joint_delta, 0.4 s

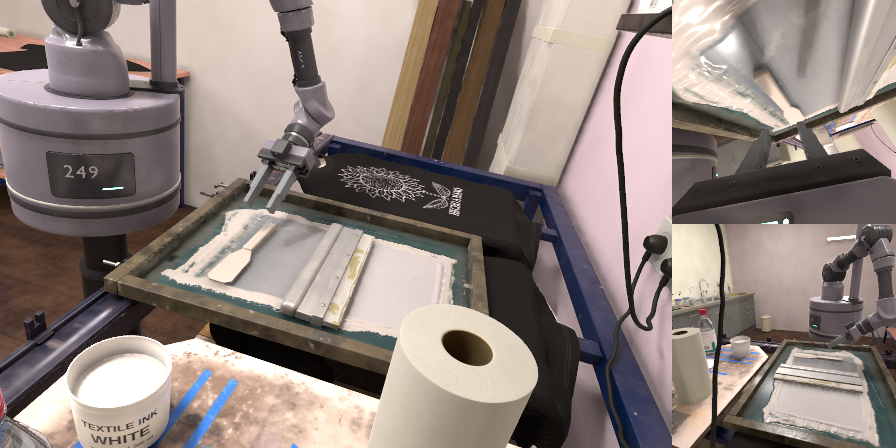R joints -82 63 98 -65 76 -31, 234 308 1064, 55 -56 -62, 76 64 9, 45. Torso joints 386. Camera 1062 75 1469, -80 40 -45, 37 92 15

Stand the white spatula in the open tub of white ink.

R480527495474488483500
